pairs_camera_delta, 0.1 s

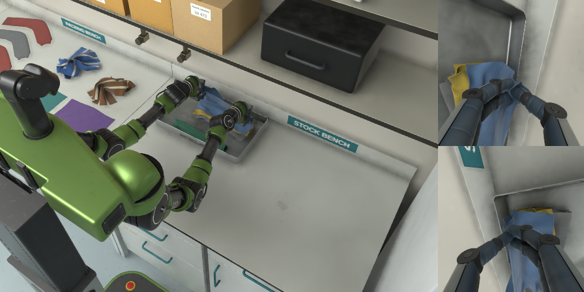R 122 -126 1831, 34 9 94, -49 87 9, 0, tips 0 -6 144, 12 4 146, -12 4 146. L -76 -243 1929, 34 10 94, 39 -92 -5, 0, tips 0 8 144, 12 -4 146, -12 -6 145. Base. Camera 1437, -1 -64 -77

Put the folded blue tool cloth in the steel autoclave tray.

R: position x=-7 y=+17 z=+2 rotation rx=-1.4 ry=-0.9 rz=+0.8 thumb thumb_x=+0 thumb_y=+19 thumb_z=-11 index index_x=+0 index_y=-15 index_z=-8 middle middle_x=+0 middle_y=-16 middle_z=-8 | L: position x=-7 y=+18 z=+2 rotation rx=-1.5 ry=-0.5 rz=+0.4 grip=+1 thumb thumb_x=+0 thumb_y=-19 thumb_z=-10 index index_x=+0 index_y=+16 index_z=-8 middle middle_x=+0 middle_y=+11 middle_z=-5 | base forward=+0 left=+0 turn_left=+0.0
